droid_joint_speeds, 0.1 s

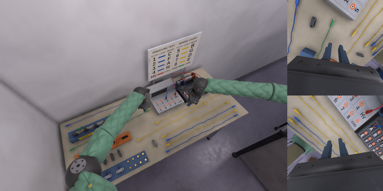R joints 60 42 -78 97 68 -77 -9, 793 -181 996, 6 11 -99, 89 -46 0, 22. L joints 72 29 -94 76 79 -69 -21, 897 126 961, 3 -8 -100, -93 -36 0, 22. Torso joints 929. Base. Camera 412 286 1867, 54 -19 -82, -38 -92 -4

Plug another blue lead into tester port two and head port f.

[0.29, -0.39, -0.33, -0.21, 0.08, -0.49, -0.06, 0.80, 0.12, 0.05, -0.18, -0.06, -0.10, -0.31, -0.47, 0.80, -0.011, 0.000, 0.000, 0.00]
